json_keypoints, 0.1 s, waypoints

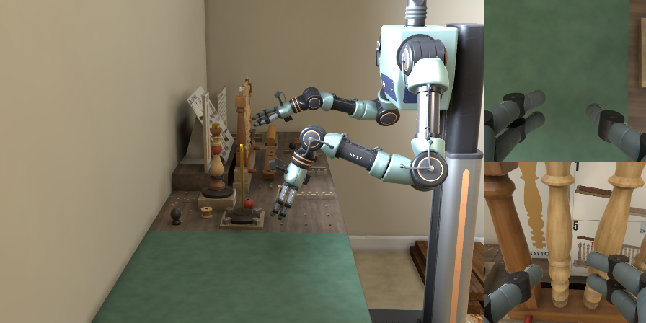R 569 -333 245, 92 3 -39, 6 -100 6, 42, tips 0 -31 146, 12 29 147, -12 28 147. L 480 330 119, 42 1 -91, 3 -100 0, 39, tips 0 29 145, 12 -27 147, -12 -27 147. Base. Camera 461 1866 681, 7 -96 -26, -100 -7 -1
{"right": {"points": [458.5, -336.4, 291.5, 567.2, -302.3, 242.7, 570.6, -364.1, 246.7], "thumb": [0.0, -30.5, 145.9], "index": [11.5, 28.6, 146.6], "middle": [-11.5, 28.5, 146.7]}, "left": {"points": [429.5, 328.9, 227.8, 480.7, 300.8, 119.0, 478.7, 359.4, 118.7], "thumb": [0.0, 28.7, 145.1], "index": [11.5, -26.9, 146.7], "middle": [-11.5, -27.1, 146.6]}, "base": [0.0, 0.0, 0.000]}

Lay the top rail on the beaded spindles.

{"right": {"points": [451.0, -346.0, 289.2, 555.1, -302.4, 233.0, 563.1, -378.5, 241.6], "thumb": [0.0, -38.2, 145.9], "index": [11.5, 37.3, 146.6], "middle": [-11.5, 37.1, 146.6]}, "left": {"points": [428.2, 327.9, 227.3, 481.1, 300.0, 119.3, 479.2, 357.9, 119.0], "thumb": [0.0, 28.0, 145.1], "index": [11.5, -27.0, 146.6], "middle": [-11.5, -26.7, 146.5]}, "base": [0.0, 0.2, 0.000]}
